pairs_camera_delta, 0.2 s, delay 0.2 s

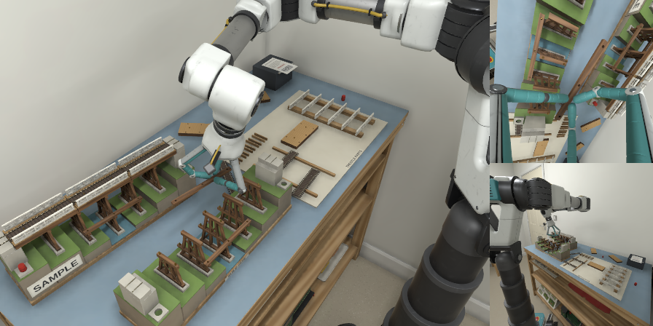R -76 43 929, -23 54 81, -64 -71 30, 9, tips 0 -12 166, 8 6 167, -8 6 167. Base. Camera 817, 0 -75 -66

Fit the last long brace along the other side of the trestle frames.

position x=-19 y=+60 z=+37 rotation rx=+0.6 ry=-9.1 rz=-6.1 grip=-9 thumb thumb_x=+0 thumb_y=+3 thumb_z=-1 index index_x=-2 index_y=-3 index_z=-2 middle middle_x=+2 middle_y=-3 middle_z=-2 | base forward=+0 left=+0 turn_left=+0.0
